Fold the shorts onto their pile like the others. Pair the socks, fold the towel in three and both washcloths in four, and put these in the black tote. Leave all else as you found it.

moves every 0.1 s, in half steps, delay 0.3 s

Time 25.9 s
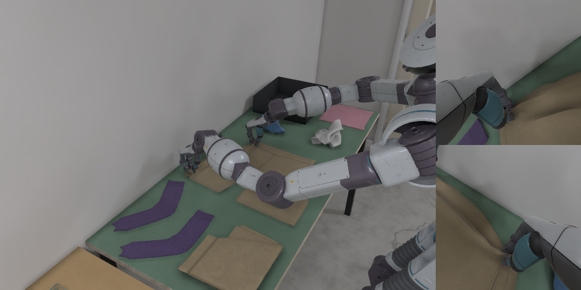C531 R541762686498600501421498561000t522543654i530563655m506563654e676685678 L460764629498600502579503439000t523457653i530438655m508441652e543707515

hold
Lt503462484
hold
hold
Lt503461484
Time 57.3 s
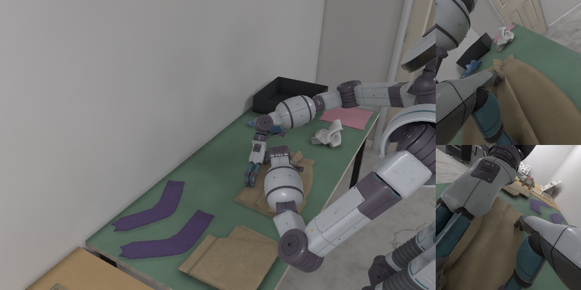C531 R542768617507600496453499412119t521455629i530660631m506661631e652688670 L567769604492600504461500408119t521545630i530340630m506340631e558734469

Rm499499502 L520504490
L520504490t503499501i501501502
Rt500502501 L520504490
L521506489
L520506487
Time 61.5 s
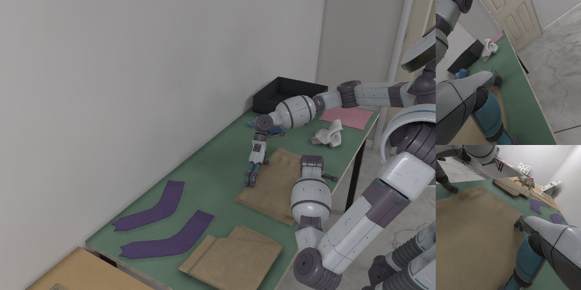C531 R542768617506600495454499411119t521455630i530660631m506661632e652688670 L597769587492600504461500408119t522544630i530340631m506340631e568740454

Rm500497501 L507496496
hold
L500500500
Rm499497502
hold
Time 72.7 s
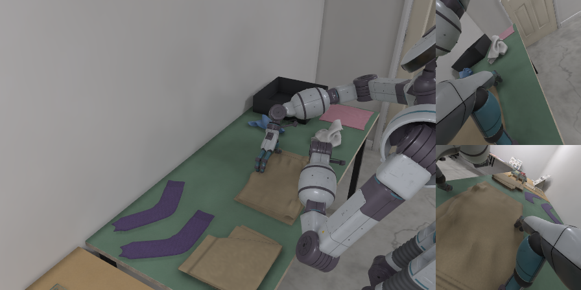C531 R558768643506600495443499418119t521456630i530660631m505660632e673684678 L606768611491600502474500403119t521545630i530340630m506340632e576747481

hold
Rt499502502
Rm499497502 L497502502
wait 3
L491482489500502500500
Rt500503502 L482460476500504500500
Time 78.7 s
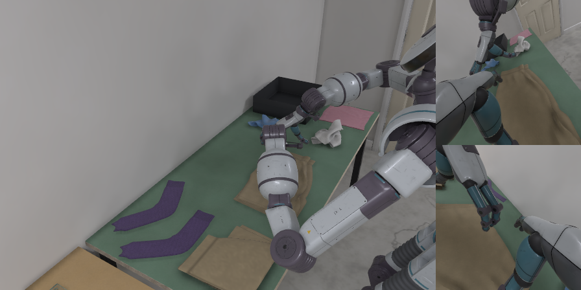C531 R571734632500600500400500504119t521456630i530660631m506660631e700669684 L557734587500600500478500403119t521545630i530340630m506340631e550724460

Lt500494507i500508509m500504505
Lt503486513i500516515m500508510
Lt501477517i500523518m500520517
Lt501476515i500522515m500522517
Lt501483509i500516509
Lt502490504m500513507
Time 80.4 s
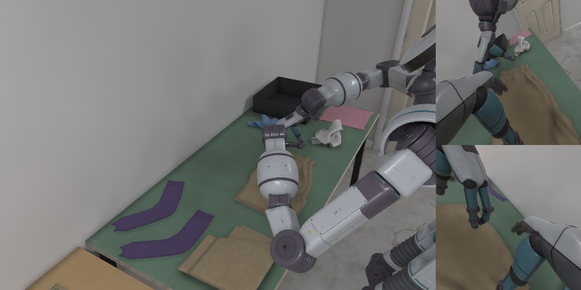C531 R571734632500600500400500504119t521475647i530642648m506645646e700669684 L557734587500600500478500403119t522514651i530370653m506370655e550724459

hold
B499501499
B498504496
B496509493
B494513489
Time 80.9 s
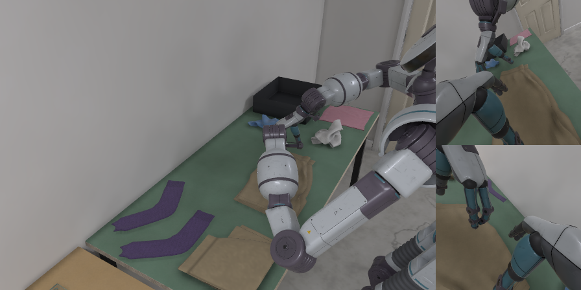C531 R571734632500600500400500504119t521486652i530627654m506630654e700669684 L557734587500600500478500403119t522514651i530370653m506370655e550724459

B492517487
R499498496 L499500496 B491520484
B490523481
B488526478
B487530475
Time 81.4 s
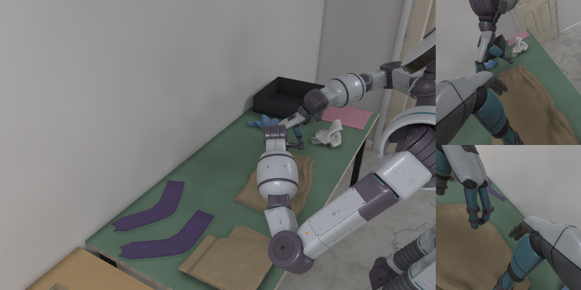C531 R574734630500600500400500507119t521486652i530627654m506630654e704669678 L559734585500600500475500403119t522514651i530370653m506370655e548724458

B486533473
B485535471
B483537470
B483539468
B482540467
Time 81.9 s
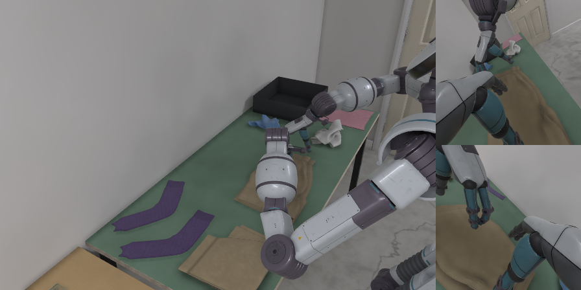C531 R581734623500600500401500515119t521486652i530627654m506630654e714669661 L562734580500600500468500405119t522514651i530370653m506370655e541724453

B482541466
B481542465
B482543465
B482543465
B482543465
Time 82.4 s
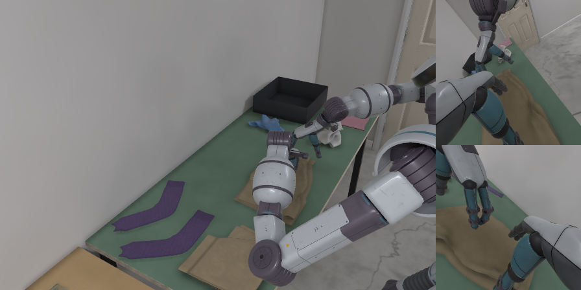C531 R589734612500600500403500526119t521486652i530627654m506630654e726669635 L566734571500600500457500410119t522514651i530370653m506370655e531724448

B482542465
B482541466
B482539468
B483537470
B484535471
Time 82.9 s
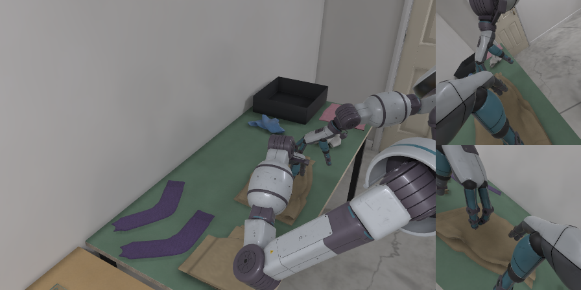C531 R597734599500600500407500538119t521486652i530627654m506630654e736669606 L569734561500600500446500416119t522514651i530370653m506370655e519724444

B486533473
B487531475
B488528477
B489524480
B490520483
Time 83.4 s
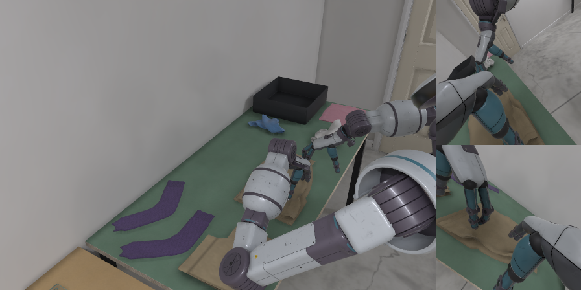C531 R603734587500600500412500547119t521486652i530627654m506630654e741669579 L571734552500600500438500422119t522514651i530370653m506370655e509724441

B492517486
B494514488
B496510491
B497506495
hold
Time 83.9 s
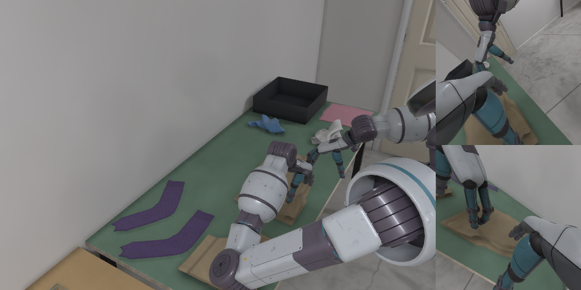C531 R606734579500600500415500553119t521486652i530627654m506630654e743669562 L572734547500600500433500426119t522514651i530370653m506370655e502724440

hold
hold
hold
hold
hold
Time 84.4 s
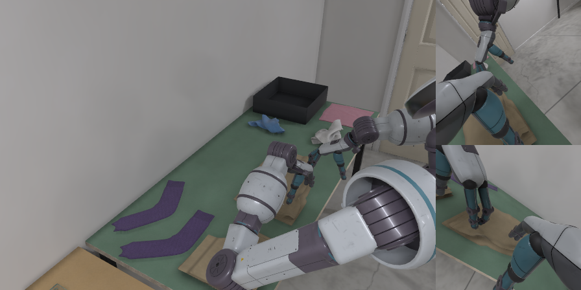C531 R606734577500600500416500554119t521486652i530627654m506630654e744669558 L572734546500600500431500427119t522514651i530370653m506370655e501724439

hold
hold
hold
hold
hold
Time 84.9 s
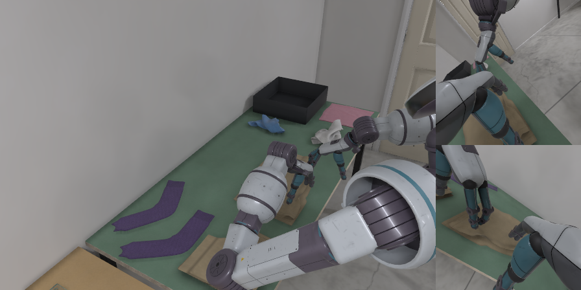C531 R606734577500600500416500554119t521486652i530627654m506630654e744669558 L572734546500600500431500427119t522514651i530370653m506370655e501724439

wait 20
R501500503500506500500t500507501i500499500m500498500 L492500512t500492502i500506501m500502500
R501500503500512500500t500510501i500495500m500494500 L481500524t500488502i500509501m500506500
R500502504500520500500t500512501i500493500m500491500 L468500540498498499500t500486501i500511501m500509500
R501502507500526500500t500511500i500494499m500489500 L460502552499496497500t499488500i500510500m500511500
R500504509500532500500t500506500m500489500 L453502561499496497500t499496500i500505500m500511500
R498504508500536500500t500506500i500495499m500495500 L450504567498496499500t499496500i500505500m500510500
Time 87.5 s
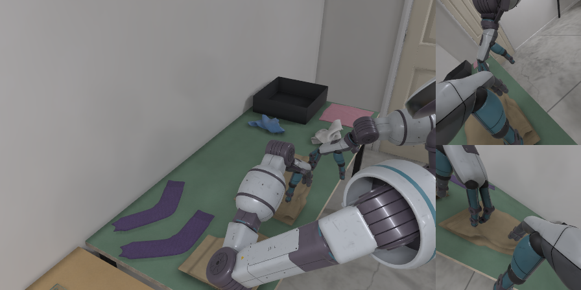C531 R607734578500600500419500559109t522494653i529620656m506626654e743669558 L569734549500600500431500427109t522505653i530377654m506373654e501723441

R494504508501538498500t500503500i500497499m500495500 L450504567498496499500i500504500m500505500
R493504510501538498500i500496500m500496500 L453506566501496498500t500497500i500502500m499500500
R491506509501538498500t500503500i501500500m500498500e462516517 L456506565501496498500t501491500i500506500m500501500
R492508507501538498500t499500500i500498500m500498500 L458508564500496500500t500499500i500501500m500501500
R487506507501536498500i500499500 L464506562500496500500t500502500m500502500
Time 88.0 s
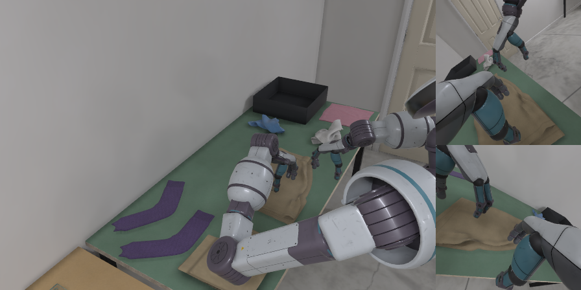C531 R606735580500600500440500580089t522504653i529613655m506614654e739673559 L558735564502600498434499425088t521496653i530387655m506387654e501720449

R487510507501536498500t500499500 L465510561500496500500
R487508509501536498500 L468508558501496498500
R487508509501538498500 L472508555501496498500t500501500
R485508508500536500500e450518515 L476510553500496500500
R485512508502534501500 L480510553500496500500
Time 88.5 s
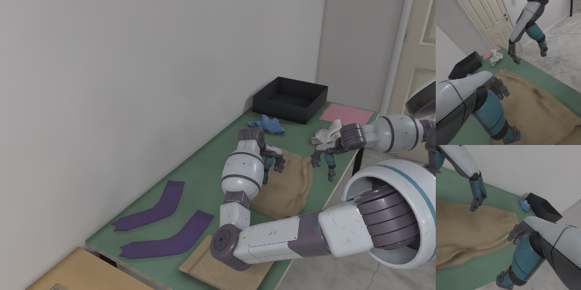C531 R603737582500600500469500595087t521505653i530611655m506612654e730678563 L548738580503600497436500423086t521495653i530389655m506388654e504717459

R482512509502532501500 L481510551500496500500
R480514508502532501500 L484514550
R478516509501532503500 L485514548500498500500
R474518507501532503500 L486516549500498500500
R470520507501530503500 L487518547500496500500
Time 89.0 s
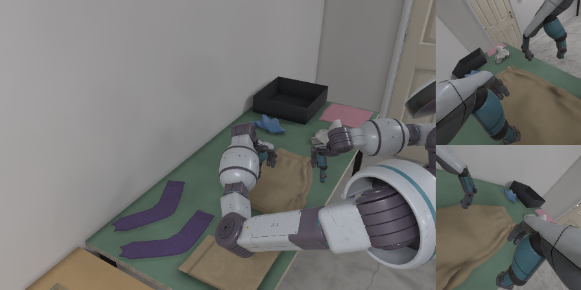C531 R600739584498600500499500600087t521505653i530611655m506612654e718684566 L543740593505600496439500421086t521495653i530389655m506388654e507714469

R467522508504530502500e439524505 L489520548
R466526510504530502500e438524502 L491522545
R464524509503532504500e437526500 L493520546503498499500
R462526508501532503500 L494522542501496498500
R461528507501530503500 L499526542
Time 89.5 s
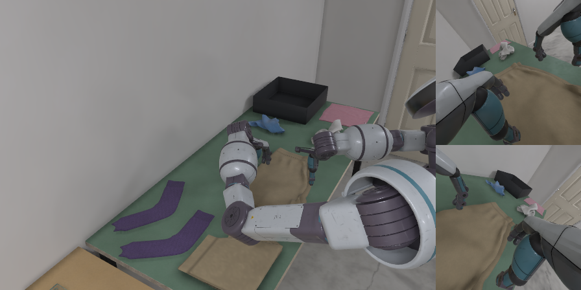C531 R592744587496600502526499597087t521505653i530611655m506612654e704691567 L539745605506600495440499420086t521495653i530389655m506388654e513711478

R461526507501528503500 L500520540
R465524507501524503500 L502520535502498501500
R471520503502520501500 L502518523
R479514503502514501500 L503512515500498500500
R488506501502508501500 L503504508
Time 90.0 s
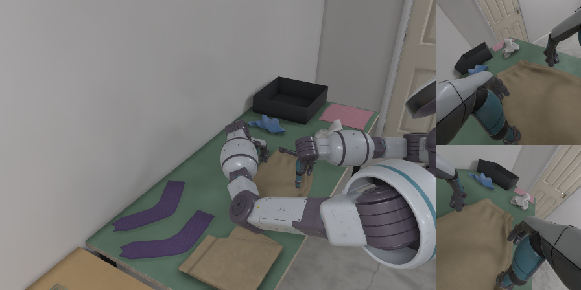C531 R583751589493600503550500586087t521505653i530611655m506612654e689699565 L538751615507600495441500419086t521495653i530389655m506388654e519708488

hold
L502500501
L500500500
hold
hold
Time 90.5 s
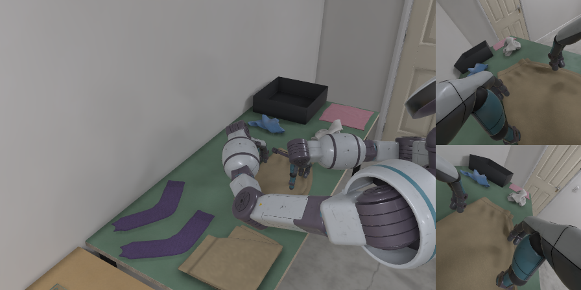C531 R579753590493600505558500582087t521505653i530611655m506612654e681702564 L539753618507600495442500418086t521495653i530389655m506388654e522706491

hold
hold
L498498499
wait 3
R495514497501500498500 L498514495502500501500
R488526494500500496500 L496526489504500502500
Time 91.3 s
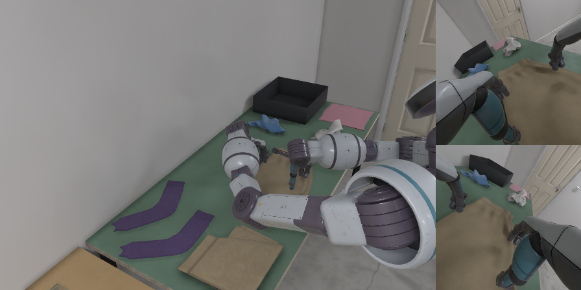C531 R579753590493600505558500582087t521505653i530611655m506612654e681702564 L539753618507600495442500418086t521495653i530389655m506388654e522706491

R484534492498500495500e475508496 L494538486505500503500
R483526494498500495500 L493532487505500503500
R489516495 L494522490
R497508496
hold
hold
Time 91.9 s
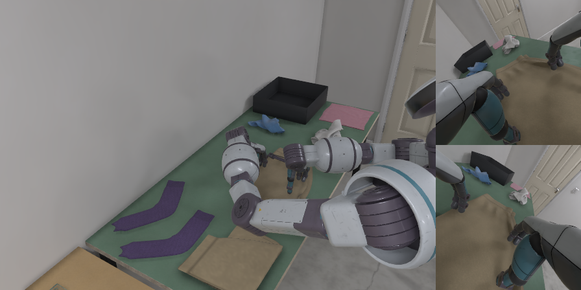C531 R576758588496600504558499582087t521505653i530611655m506612654e677703563 L538759616505600498442501418086t521495653i530389655m506388654e521711487

hold
hold
L500500500
R498500499
hold
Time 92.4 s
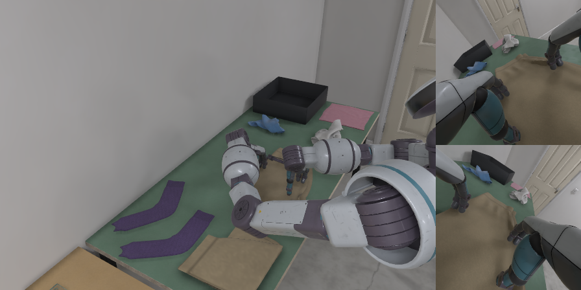C531 R576759588497600504558499582087t521505653i530611655m506612654e677704563 L538760615505600498442501418086t521495653i530389655m506388654e521711486

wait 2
R500506500 L500506500
R500514500 L500514500
R500520500 L500520500
R500518500 L500516500
R500510500 L500510500
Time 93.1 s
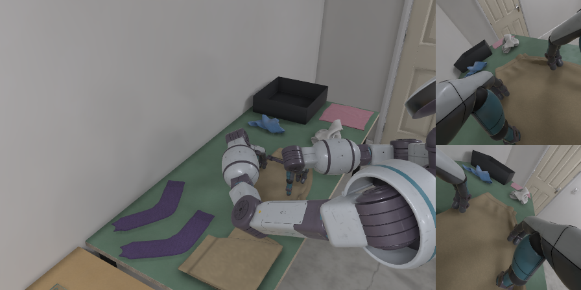C531 R576760588497600504558499582087t521505653i530611655m506612654e676704563 L537760615505600498442501418086t521495653i530389655m506388654e521711486

hold
L499504502
hold
hold
hold
